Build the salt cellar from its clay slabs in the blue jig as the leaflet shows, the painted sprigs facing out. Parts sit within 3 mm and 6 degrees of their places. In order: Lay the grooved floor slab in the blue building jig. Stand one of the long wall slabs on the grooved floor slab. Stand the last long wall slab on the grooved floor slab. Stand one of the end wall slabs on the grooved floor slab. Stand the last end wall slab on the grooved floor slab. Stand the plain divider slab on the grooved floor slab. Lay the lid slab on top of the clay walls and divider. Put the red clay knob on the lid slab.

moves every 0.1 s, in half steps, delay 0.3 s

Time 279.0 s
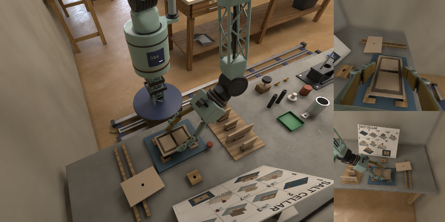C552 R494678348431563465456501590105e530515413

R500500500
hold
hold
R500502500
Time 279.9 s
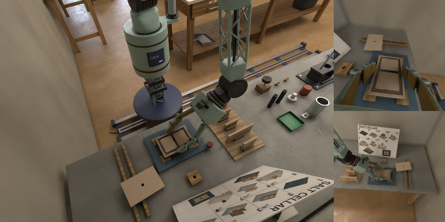C552 R494681347431563465456501590105e530517412

hold
hold
R500502500499500498520
hold
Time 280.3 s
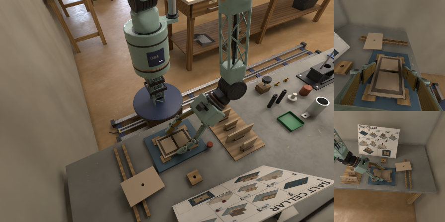C552 R494683347430563465456501590105e531519411

hold
hold
hold
hold
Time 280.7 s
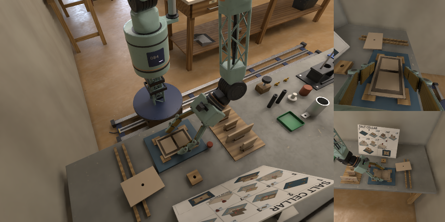C552 R494683347431563465456501590126e531519411

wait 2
R500496500
R500488500
R502478504500500500460
R517466516500500500460
R538458533500500500460
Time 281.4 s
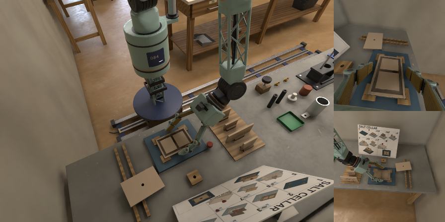C552 R494682347431563465456501590126e530518411

R563458552502500499500
R576464565503500501460
R584470573503502501460
R587474574502502499460
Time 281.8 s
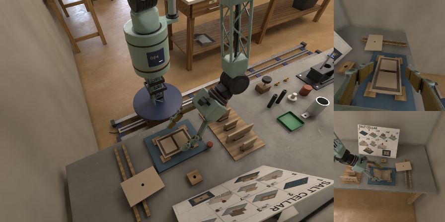C552 R500675352432564464455502589107e534510419

R586478572504502498465
R587478574
R587478574
R587480574504504498500
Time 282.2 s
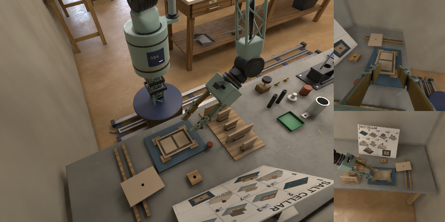C552 R519668368433564464454502589042e545505432

R583482571
R579484566504502498500
R565492557
R553498545504502498500
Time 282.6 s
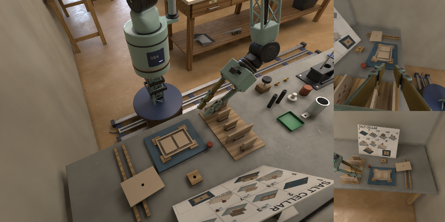C552 R535664382433565465455502589036e554502446

R534508528
R518510514
R507508505
hold
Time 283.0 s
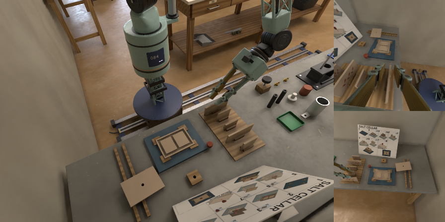C552 R548663393433566465455501589036e561502454

R500500500
hold
R500502500
R500510500
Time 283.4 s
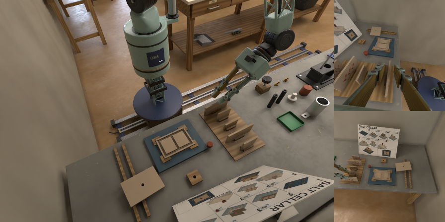C552 R549664394433566466455500590036e561503454

R500522500
R500534500
R501540502
R501536502
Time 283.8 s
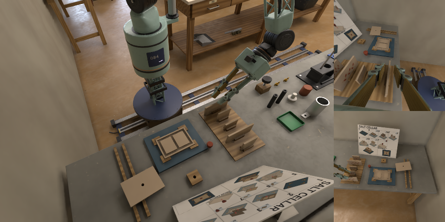C552 R549665394433567467456500590036e562504453

R500524500
R500512500502500499500
hold
hold
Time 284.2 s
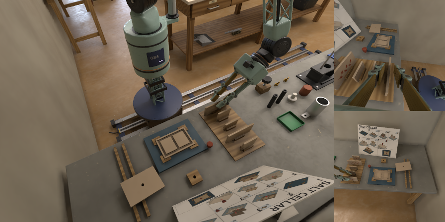C552 R549673394433566467456500590036e565510451

R500500500499500498464
hold
hold
hold
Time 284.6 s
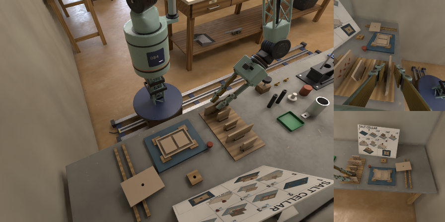C552 R549673394433567467456500590036e565510451

hold
hold
hold
R500498500
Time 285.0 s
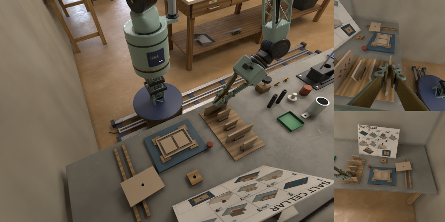C552 R549673394433567467456500590007e565510451

R500496500
R500492500
R500486500
R500474500
R500464500
